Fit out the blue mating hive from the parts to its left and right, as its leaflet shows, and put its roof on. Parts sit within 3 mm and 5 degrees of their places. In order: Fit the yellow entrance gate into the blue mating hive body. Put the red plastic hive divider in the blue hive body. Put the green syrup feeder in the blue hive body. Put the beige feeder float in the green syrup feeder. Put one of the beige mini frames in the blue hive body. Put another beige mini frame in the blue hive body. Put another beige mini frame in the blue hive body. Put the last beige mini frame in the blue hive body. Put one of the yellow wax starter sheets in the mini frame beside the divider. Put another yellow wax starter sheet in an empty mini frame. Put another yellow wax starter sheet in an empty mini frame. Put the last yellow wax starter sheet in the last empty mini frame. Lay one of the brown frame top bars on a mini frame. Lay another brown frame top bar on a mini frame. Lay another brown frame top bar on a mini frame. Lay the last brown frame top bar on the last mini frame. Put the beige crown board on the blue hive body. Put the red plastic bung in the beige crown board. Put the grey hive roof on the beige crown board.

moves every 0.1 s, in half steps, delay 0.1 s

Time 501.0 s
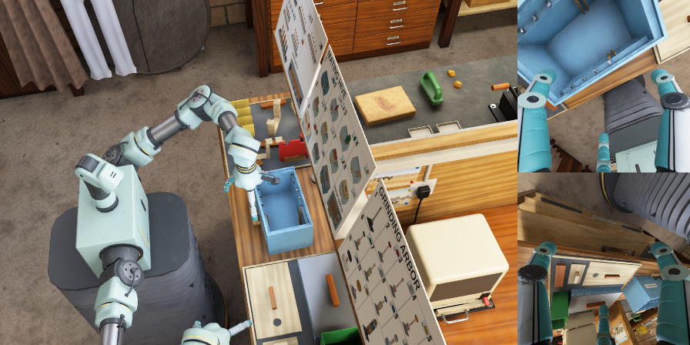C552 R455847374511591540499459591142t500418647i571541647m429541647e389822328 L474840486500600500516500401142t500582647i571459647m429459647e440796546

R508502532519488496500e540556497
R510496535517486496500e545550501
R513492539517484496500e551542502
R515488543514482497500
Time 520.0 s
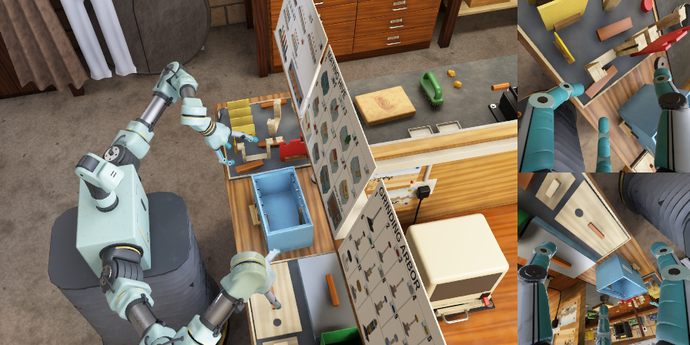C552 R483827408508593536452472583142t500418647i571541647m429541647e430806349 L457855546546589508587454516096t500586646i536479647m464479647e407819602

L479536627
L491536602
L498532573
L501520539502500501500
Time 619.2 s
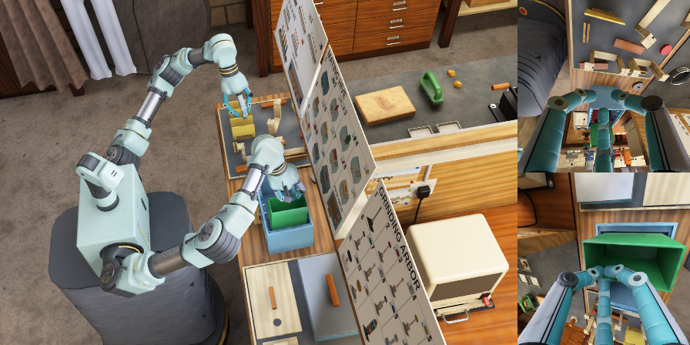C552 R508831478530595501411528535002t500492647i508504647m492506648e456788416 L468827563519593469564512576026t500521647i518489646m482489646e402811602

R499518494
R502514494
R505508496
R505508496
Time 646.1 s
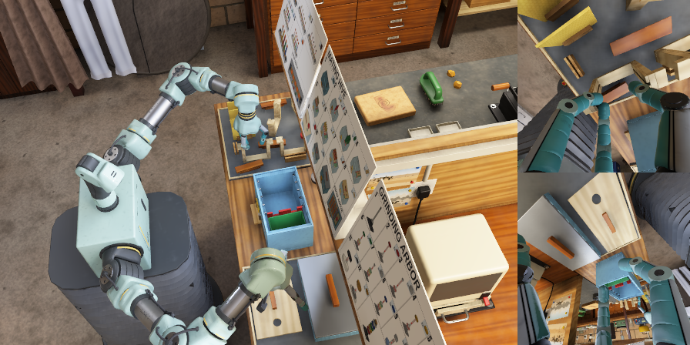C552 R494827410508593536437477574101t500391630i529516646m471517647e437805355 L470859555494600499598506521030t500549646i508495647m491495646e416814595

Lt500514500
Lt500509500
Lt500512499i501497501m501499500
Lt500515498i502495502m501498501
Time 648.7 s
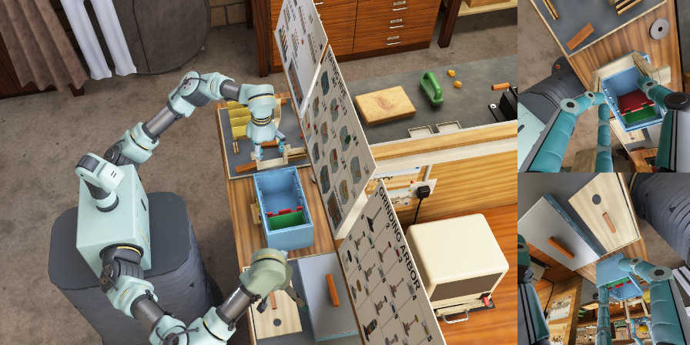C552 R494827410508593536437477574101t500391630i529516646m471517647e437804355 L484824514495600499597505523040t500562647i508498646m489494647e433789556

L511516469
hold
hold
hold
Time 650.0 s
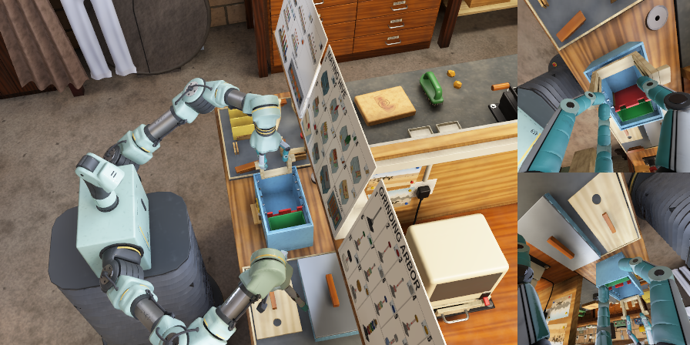C552 R494827410508593536437477574101t500391630i529516646m471517647e437804355 L487826508495600498597505523040t500562647i508498646m489494647e436791549

L496498502
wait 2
L496498502496500499500
L498498503491500499500
L498498506484500499500
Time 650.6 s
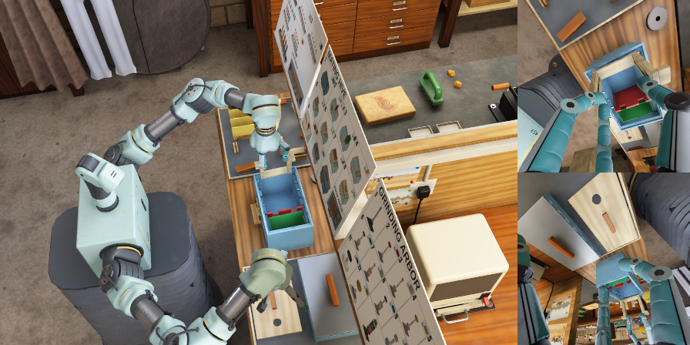C552 R494827410508593536437477574101t500391630i529516646m471517647e437804355 L487826508495600498597505523040t500562647i508498646m489494647e436791550

L498498506480500501500
L499498509477500502500
L499500509478500500500
L498512506481500500500
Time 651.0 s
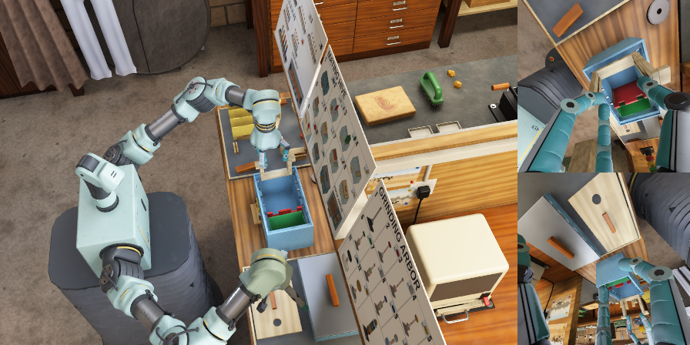C552 R494827410508593536437477574101t500391630i529516646m471517647e437804355 L487826508494599489597508523040t500562647i508498646m489494647e437793554

L497528505486500500500
L496552502
L498568503496498499500
L497580501
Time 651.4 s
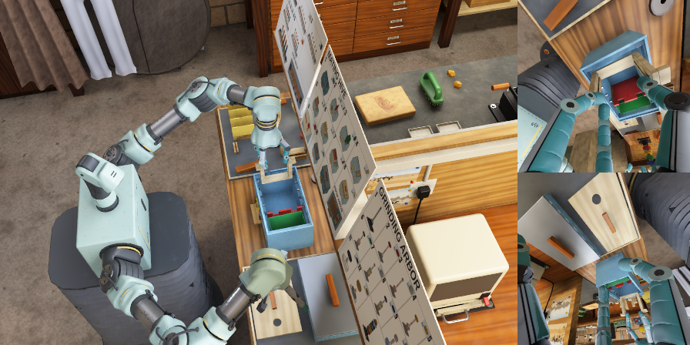C552 R494827410508593536437477574101t500391630i529516646m471517647e437804355 L487830509494598481597510522040t500562647i508498646m489494647e438799559

L497582501
L497572501498500499500
L496556502
L496534502
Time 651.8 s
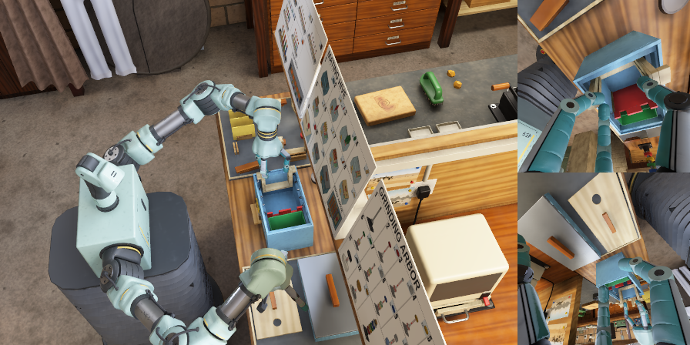C552 R494827410508593536437477574101t500391630i529516646m471517647e437804355 L487842509495598480597510523040t500562647i508498646m489494647e440808564

hold
hold
hold
hold
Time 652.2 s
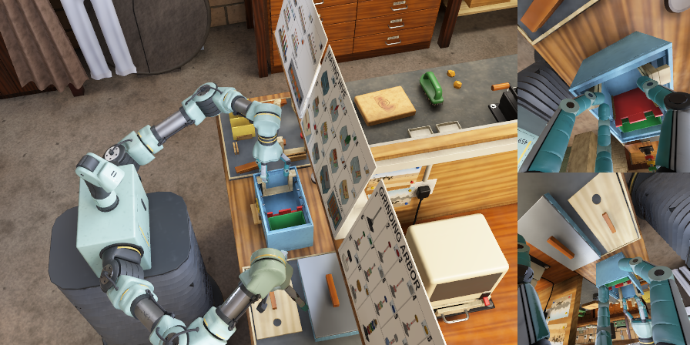C552 R494827410508593536437477574101t500391630i529516646m471517647e437804355 L487847509495598480597510522040t500562647i508498646m489494647e440811565

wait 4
L499500502504500498500
L499502502509500497500
L497502501512500496500
L497502501512500496500
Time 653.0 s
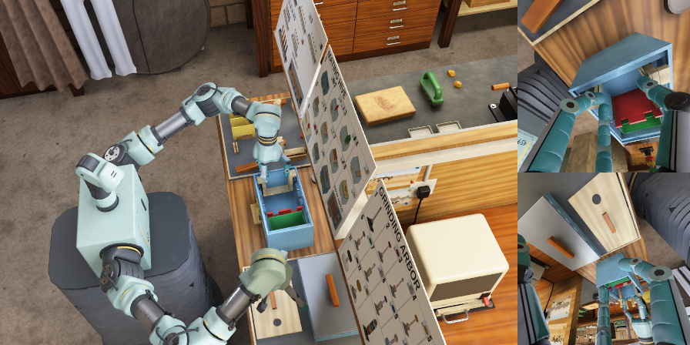C552 R494827410508593536437477574101t500391630i529516646m471517647e437804355 L487847509495598481597509523040t500562647i508498646m489494647e440811565

L497506501509500497500
L497508501
L494508501
L494508501
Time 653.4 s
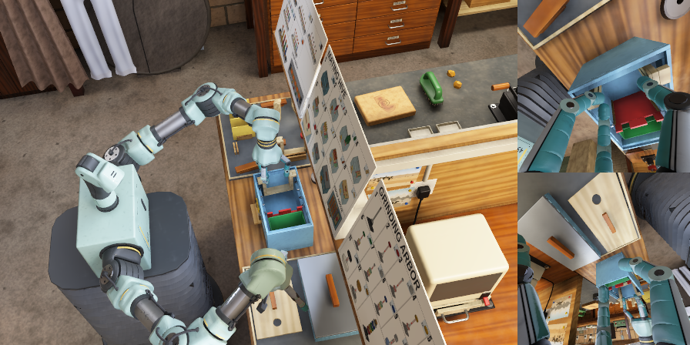C552 R494827410508593536437477574101t500391630i529516646m471517647e437804355 L487848509497599487597506523040t500562647i508498646m489494647e440810564

L493508503
L494508501t500504499i501497500m504501499
L496510502499500502500t500509498i501494500m506502499
L499512502499500504500t500514497i501492501m509503498
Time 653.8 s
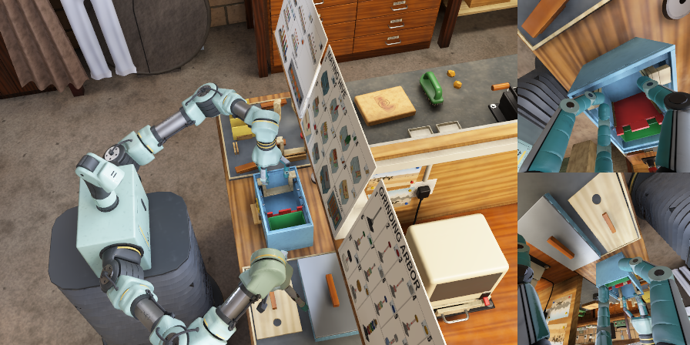C552 R494827410508593536437477574101t500391630i529516646m471517647e437804355 L487850509497599487597506523040t500562647i508498646m489494647e440811564

L499514502498500506500t500518496i501490501m509503497
L499514502498500506500t500519496i501486503m508500498
Lt500519495i502484504m504497499
L501506503
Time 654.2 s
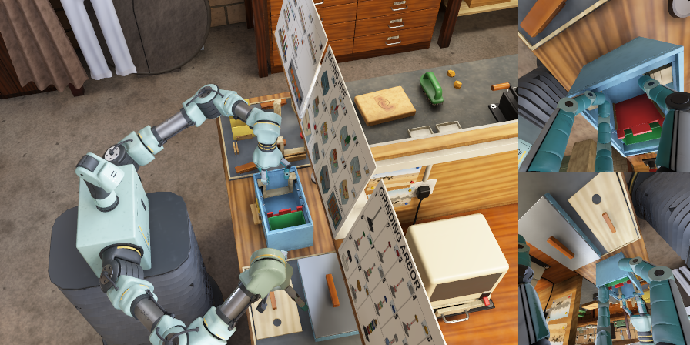C552 R494827410508593536437477574101t500391630i529516646m471517647e437804355 L487852509495599486597508523036t500564647i508499645m495498646e441812564

L500504500t500503499i501493503m493494501
L501504498t500507500i501489504m493493501
Lt500509499i501487504m494493500
L498502499t500511499i503485505m494492502
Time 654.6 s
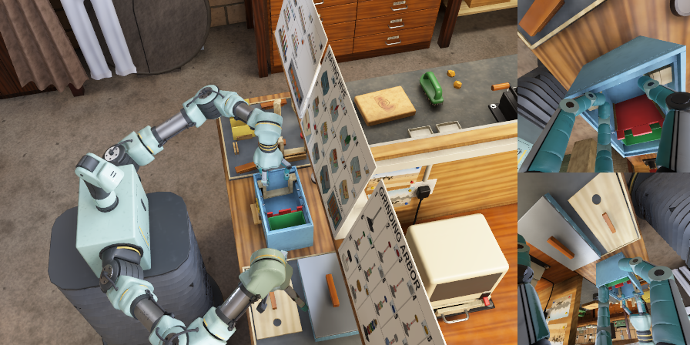C552 R494827410508593536437477574101t500391630i529516646m471517647e437804355 L487852508494599486597509523036t500562647i507498645m492496646e441813564

L497502501500500500500t500516497i506484505m495492503
Lt500519496i509482505m498493504
L496502502
Lt500506498i504498500m502501502
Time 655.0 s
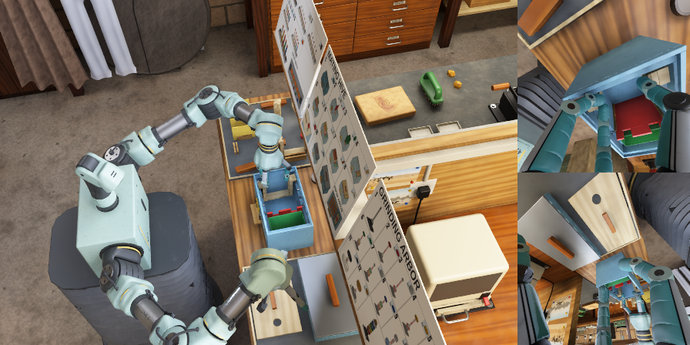C552 R494827410508593536437477574101t500391630i529516646m471517647e437804355 L487853508494599486597509523037t500561648i506496646m490495645e442813563

Lt500511497i506497500m504502501
Lt500517496i508496501m505501501
L497502505t500520495i510494503m504499501
Lt500520495i512490506m502495501
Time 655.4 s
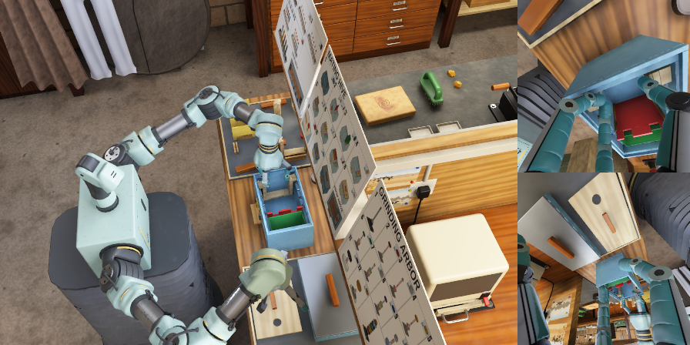C552 R494827410508593536437477574101t500391630i529516646m471517647e437804355 L487853508493599486597510523036t500563647i506498644m493498647e442813563

Li509488506m500491500
hold
hold
hold
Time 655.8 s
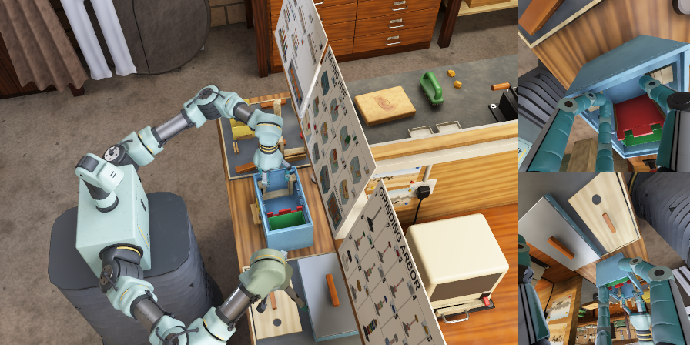C552 R494827410508593536437477574101t500391630i529516646m471517647e437804355 L487853508493599486597510523036t500564646i507499643m493499646e442813563

hold
L499498504
L501494506
L500492507
L500488507
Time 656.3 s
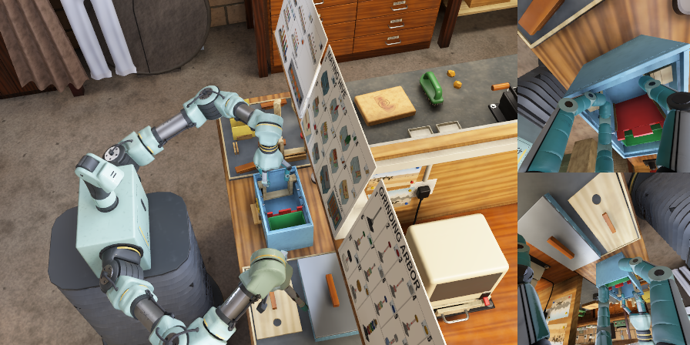C552 R494827410508593536437477574101t500391630i529516646m471517647e437804355 L487853508493599486597510523036t500564646i507499644m493498646e442813563

hold
hold
hold
hold
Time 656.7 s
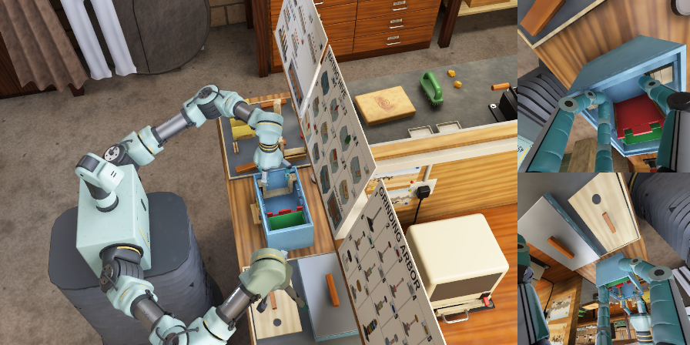C552 R494827410508593536437477574101t500391630i529516646m471517647e437804355 L487852508493599486597510523037t500564646i509499645m494497645e441812563

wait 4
L499498502501498498500
L499500502
L499502502e505512496
hold
hold
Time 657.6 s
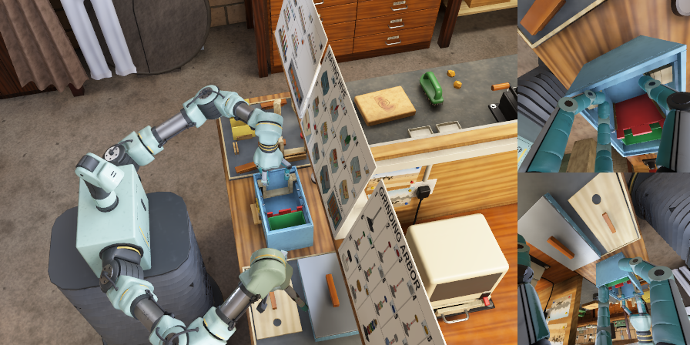C552 R494827410508593536437477574101t500391630i529516646m471517647e437804355 L487852508493599487597510523037t500564646i509499645m494497645e441812563

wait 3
L501502503
hold
L499504502
L501506503
hold
L499506504
L499506504
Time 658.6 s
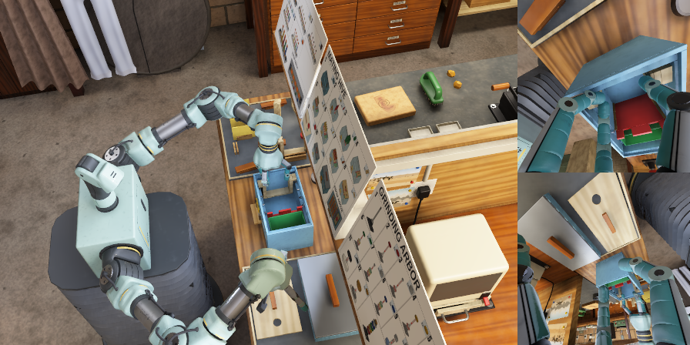C552 R494827410508593536437477574101t500391630i529516646m471517647e437804355 L487852508494599487597509524037t500564646i509499645m494497645e442813563

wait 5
L499502504
L499498504
hold
hold
L499498504
hold
hold
Lt500478500i503498500m497498500
Li504497500m496498500
L498498503i506497500m495498500
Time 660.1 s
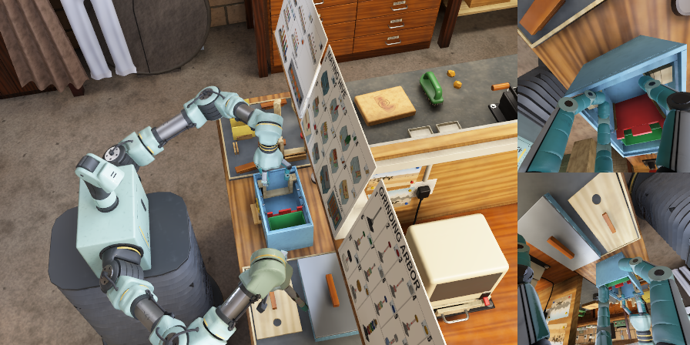C552 R494827410508593536437477574101t500391630i529516646m471517647e437804355 L487852508493599487597510523037t500563646i509498645m494496645e442813563

Li508499500m499500500
Li509501502m501501500
Li509502504
Li505505503m502501500
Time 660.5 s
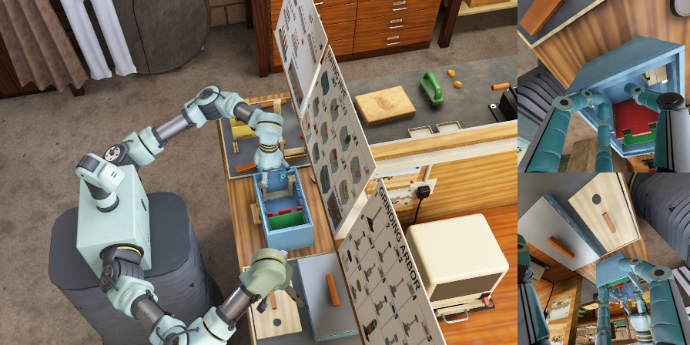C552 R494827410508593536437477574101t500391630i529516646m471517647e437804355 L487852508493599487597510524027t500542646i511497643m491495645e442813563

Li502506502
Li501506502
Li501504502
Li501500502
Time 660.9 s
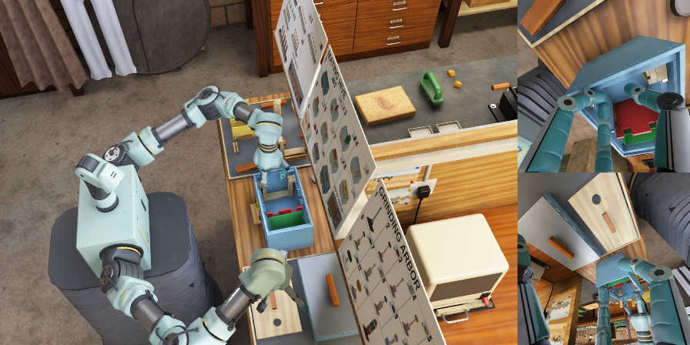C552 R494827410508593536437477574101t500391630i529516646m471517647e437804355 L487852508493599487597510524025t500542646i511501645m492496645e442813563

Li503496502
Li504492501
Li504490500
Li504490500
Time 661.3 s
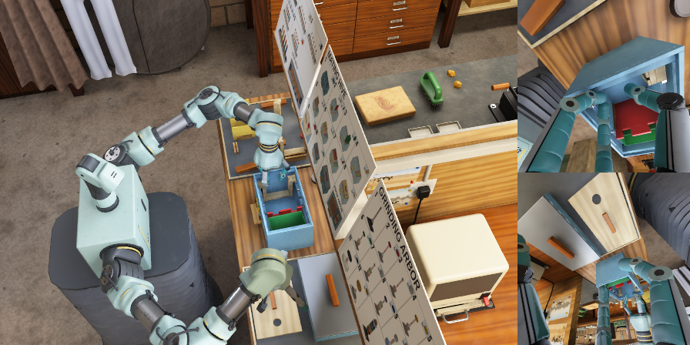C552 R494827410508593536437477574101t500391630i529516646m471517647e437804355 L487852508494599487597509524024t500542646i509499645m493496645e442813563

L501492503i505493500
L507482504i506498501
L507460504i507504501
L505442503i504510501
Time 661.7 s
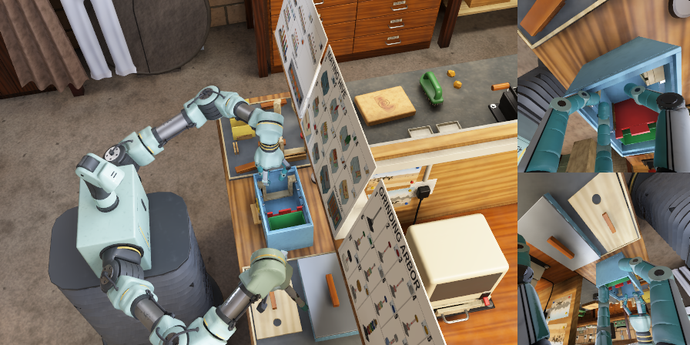C552 R494827410508593536437477574101t500391630i529516646m471517647e437804355 L488851509493599487597510524028t500542646i513492645m493496645e442813563

L499436502i497506502
L497442501i494501501m499499501
L496460502i493497501
hold
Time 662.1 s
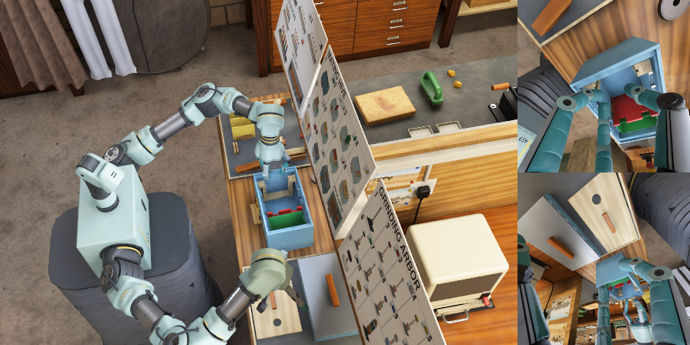C552 R494827410508593536437477574101t500391630i529516646m471517647e437804355 L489842509493599487597510524026t500542646i512498646m492496646e441806560

Li497498500
L497496501
hold
hold
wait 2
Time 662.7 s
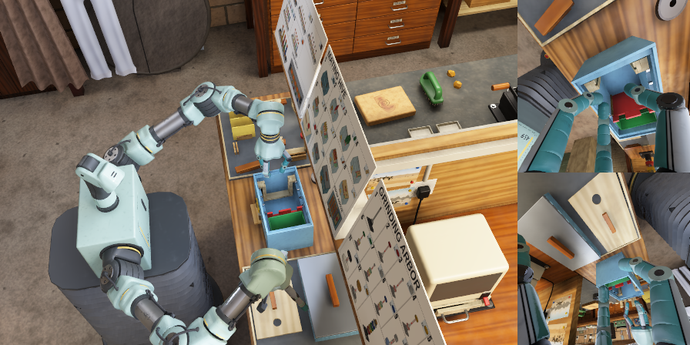C552 R494827410508593536437477574101t500391630i529516646m471517647e437804355 L489841509494599487597510524025t500542646i509495647m492495646e440805559

Lt500483499i507496499m493496499
Lt500485500
Lt500489500m493496499
Li508495500m491495501
Li509494501m489494502
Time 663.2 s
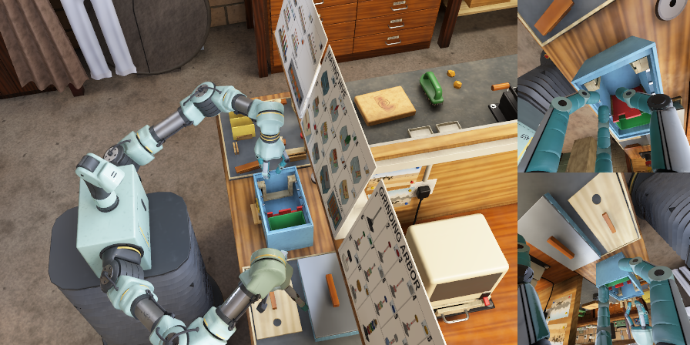C552 R494827410508593536437477574101t500391630i529516646m471517647e437804355 L489841509494599487597509524024t500528646i514492645m486492645e440805559

Li510494501
Li511494501
Li511494501
Li511494500
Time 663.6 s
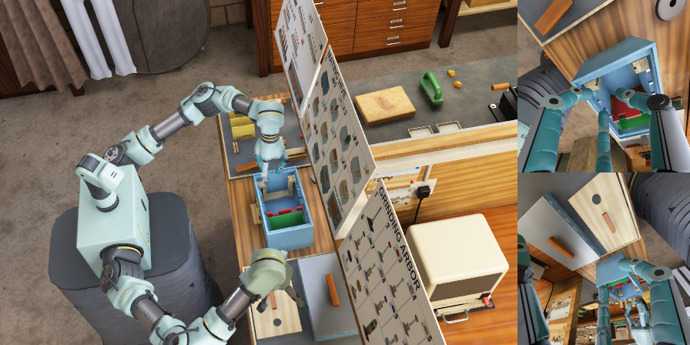C552 R494827410508593536437477574101t500391630i529516646m471517647e437804355 L489841509494599487597509524040t500528646i524486646m476486647e440805559

Li511494500
Li508495500
hold
hold
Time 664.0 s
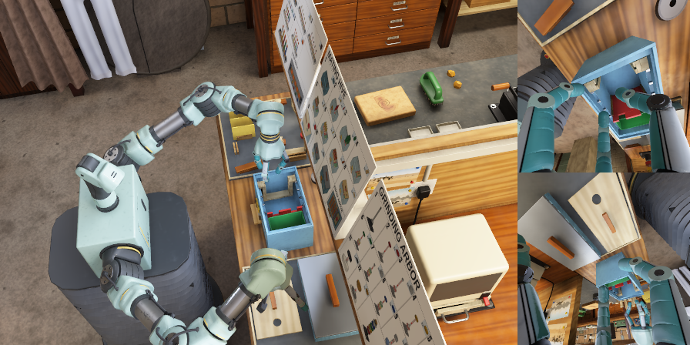C552 R494827410508593536437477574101t500391630i529516646m471517647e437804355 L489841509494599487597510524050t500528646i536479647m475486647e440805559

hold
L497500519
L497502538
L495506573500494500500
L494508604503488499500
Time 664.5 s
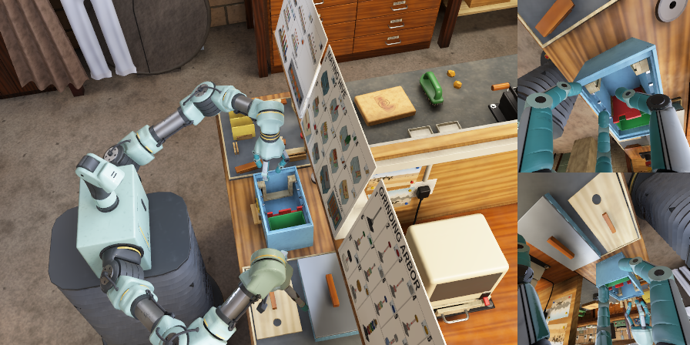C552 R494827410508593536437477574101t500391630i529516646m471517647e437804355 L489841510494599487597509524052t500528646i538478647m475486647e440805560

L491512630506478499500
L492512645508470498500
L490514651510462499500
L492516652511458498500
